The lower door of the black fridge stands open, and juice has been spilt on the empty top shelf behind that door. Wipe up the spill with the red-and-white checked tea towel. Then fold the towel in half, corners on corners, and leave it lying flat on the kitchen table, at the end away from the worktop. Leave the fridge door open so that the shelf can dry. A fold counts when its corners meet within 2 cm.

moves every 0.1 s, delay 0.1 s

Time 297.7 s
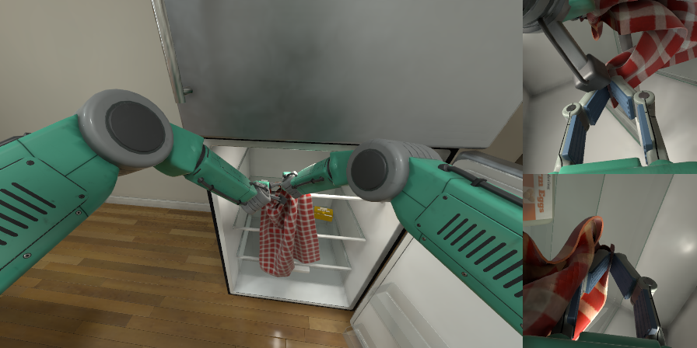C531 R532612423499546589500411546003e555535312 L505605397516547587492588454003e453519308 E500532

R540503488
R530503489
R509503492
R487503494
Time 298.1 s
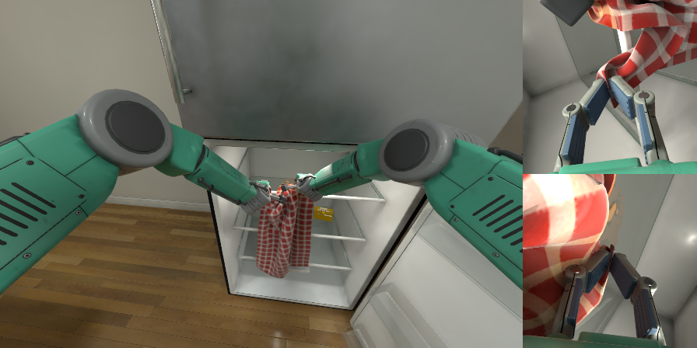C531 R545612419499546589500411546003e567529313 L505605397516547587491588454003e453519308 E500532

R470503495
R461503496
R459503496
R467503495
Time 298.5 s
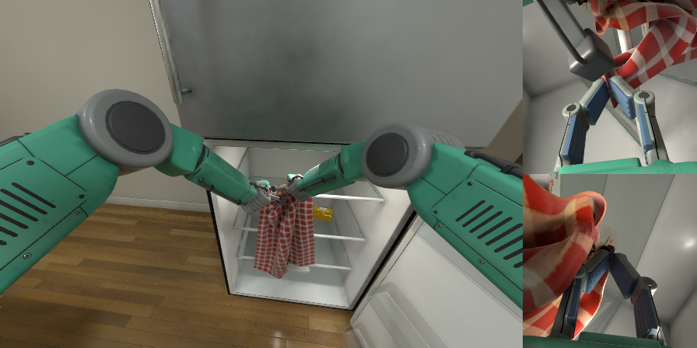C531 R532612419500546589500411546003e559529312 L505605397516547587491588454003e453519308 E500532

R488503493
R509503491
R527503489499499500500
R538503488
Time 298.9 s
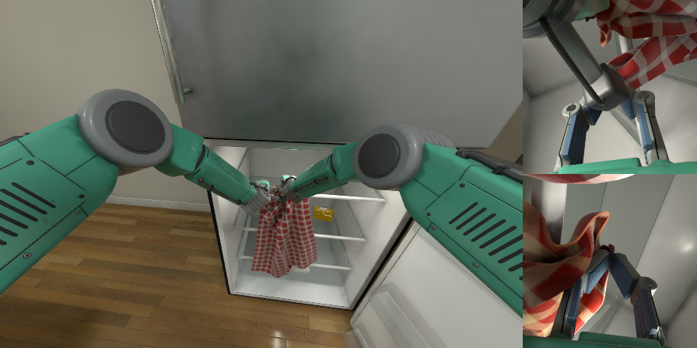C531 R530612416499546589500411546003e556529311 L505605397516547587492588454003e453519308 E500532

R541502488
R534503489
R515503492
R494503494
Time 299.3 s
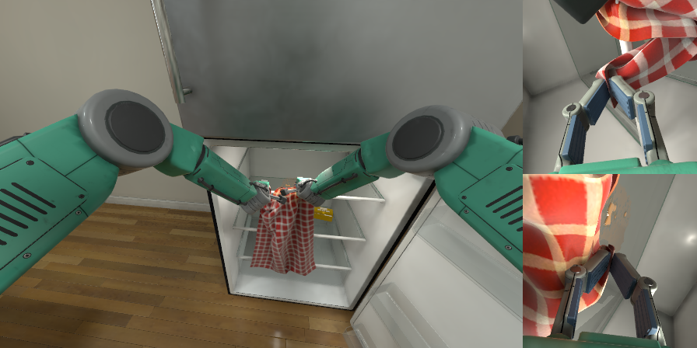C531 R544612413499546589500411546003e568524312 L505605397516547587491588454003e453519308 E500532

R475503495
R461503495
R458503496
R463502495
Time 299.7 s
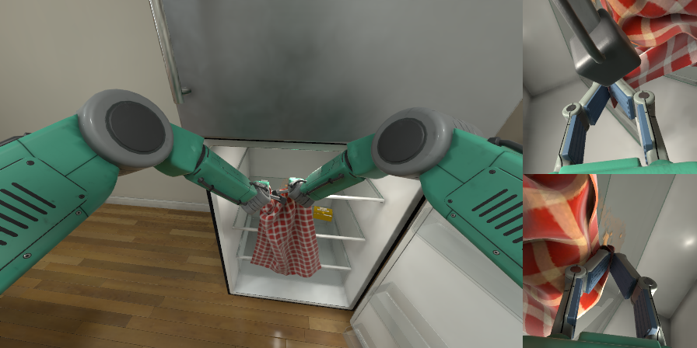C531 R533612412500546589500411546003e562524312 L505605397516547587491588454003e452519308 E500532

R480502493
R501502492
R521502490
R535502489
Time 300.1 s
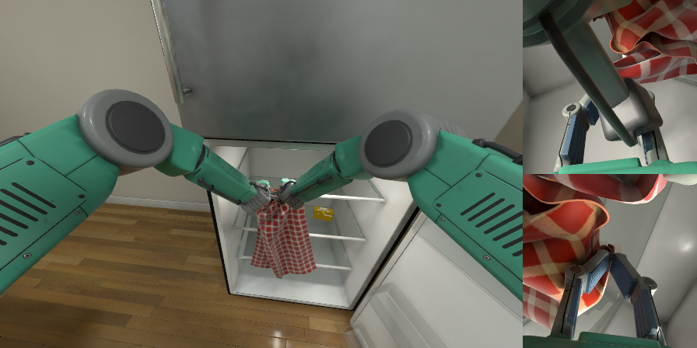C531 R528612409499546589500411546003e557524311 L505605397516547587492588454003e453519308 E500532

R541502488
R539502489
R531502491
R522502493
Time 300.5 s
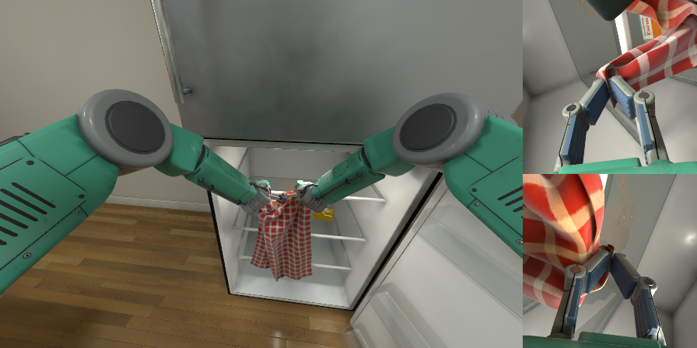C531 R543612405499546589500411546003e569520311 L505605397516547587491588454003e453519308 E500532

R511502496
hold
R502502498
hold
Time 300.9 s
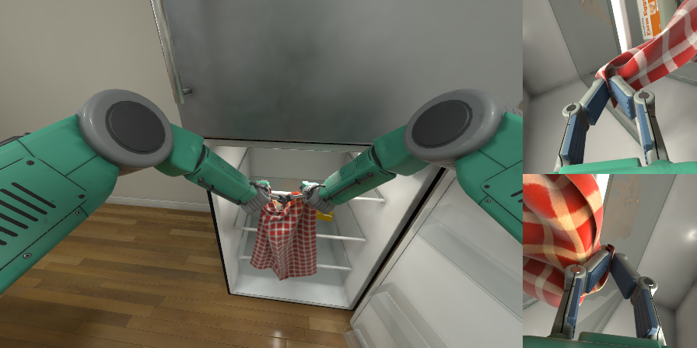C531 R547612405499546589500411546003e574519311 L505605397516547587491588454003e453519308 E500532

hold
hold
hold
hold
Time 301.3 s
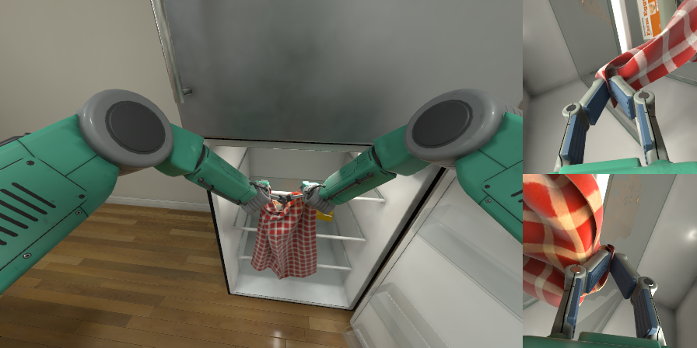C531 R547612405499546589500411546003e574519311 L505605397516547587491588454003e453519308 E500532

hold
hold
hold
hold
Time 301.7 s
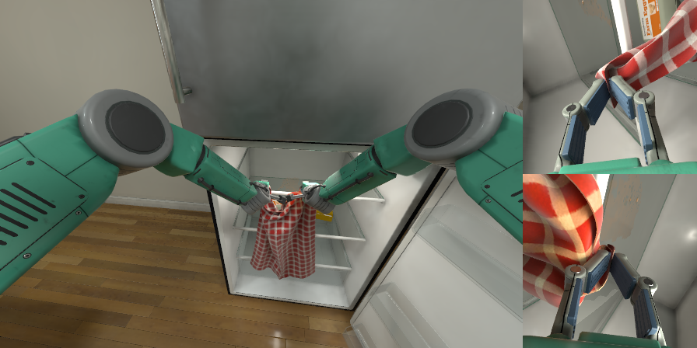C531 R547612404499546589500411546003e574519311 L505605397516547587491588454003e453519308 E500532

hold
hold
hold
hold
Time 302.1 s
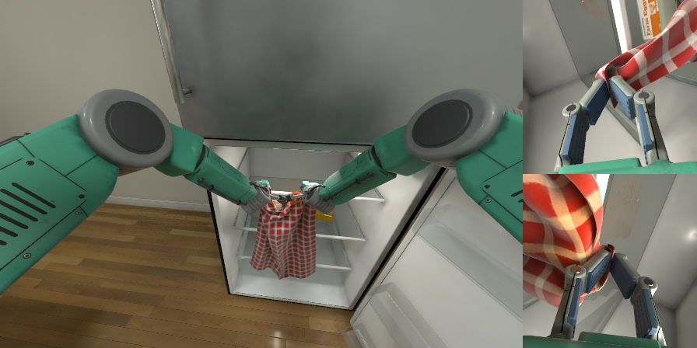C531 R547612404499546589500411546003e574519311 L505605397516547587491588454003e453519308 E500532

hold
hold
R500494497
R501488496
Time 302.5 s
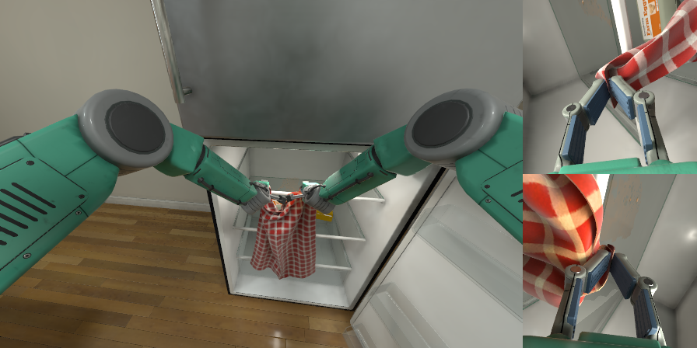C531 R547612404499547588500412547003e574519311 L505605397516547587491588454003e453519308 E500532

R500480499
R499476506
R499482519
R500491531
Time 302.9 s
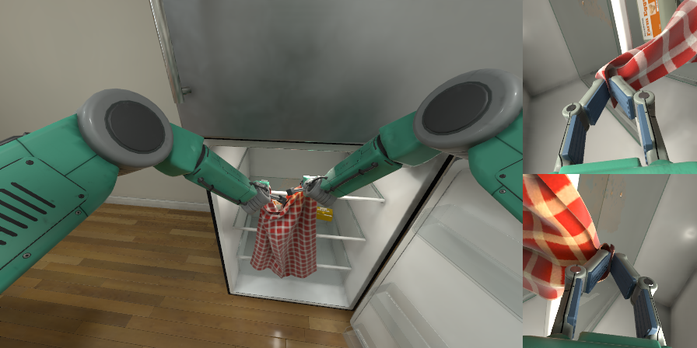C531 R547604406499547588500412547003e573513309 L505605397516547587491588454003e453519308 E500532

R501500537
R502505538
R502511536
R503514531
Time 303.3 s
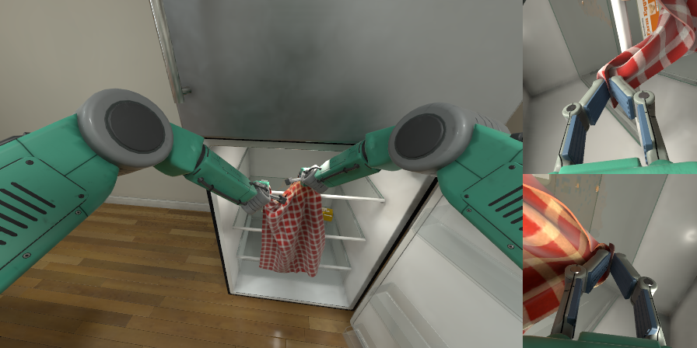C531 R548606423499547588500412547003e569523312 L505605397516547587491588454003e453519308 E500532

R502512522
R501508514
R500503505
hold
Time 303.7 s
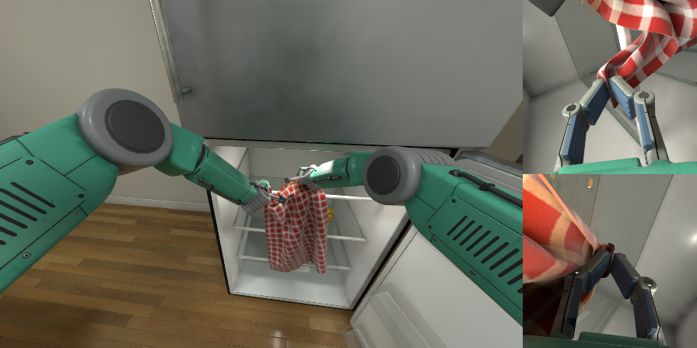C531 R549611432499547588500412547003e564539313 L505605397516547587491588454003e453519308 E500532

hold
hold
hold
hold
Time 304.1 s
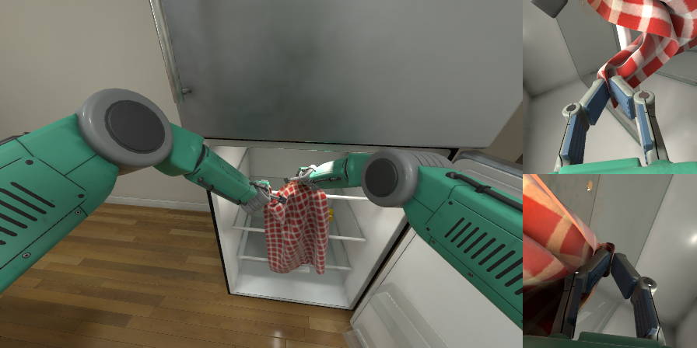C531 R549611432499547588500412547003e563540313 L505605397516547587491588454003e453519308 E500532

R501498497
R502498497
hold
hold
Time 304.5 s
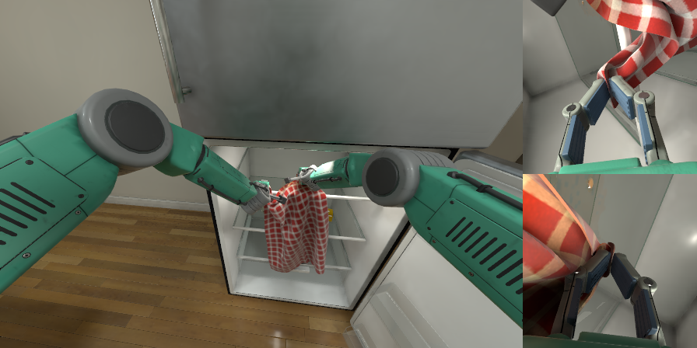C531 R549611432499547588500412547003e563539313 L505605397516547587491588454003e453519308 E500532

hold
hold
hold
R500500497
